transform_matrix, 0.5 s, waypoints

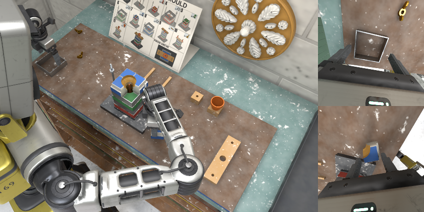R 421 -94 925, 0 0 -100, -69 -72 0, 58. L 269 475 928, 0 0 -100, 24 -97 0, 110. Base. Camera 96 -516 1893, 34 42 -84, 78 -62 0
right matrix: 0.722 -0.692 0.002 0.421 -0.692 -0.722 0.002 -0.094 0.000 -0.003 -1.000 0.925; gripper: 0.058
left matrix: 0.970 0.244 -0.003 0.269 0.244 -0.970 -0.002 0.475 -0.003 0.001 -1.000 0.928; gripper: 0.110
base: 0.000 0.000 0.000

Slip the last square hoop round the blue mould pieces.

right matrix: 0.722 -0.692 -0.002 0.419 -0.692 -0.722 -0.004 -0.093 0.002 0.005 -1.000 0.937; gripper: 0.032
left matrix: 0.970 0.244 -0.003 0.270 0.244 -0.970 -0.002 0.474 -0.003 0.001 -1.000 0.929
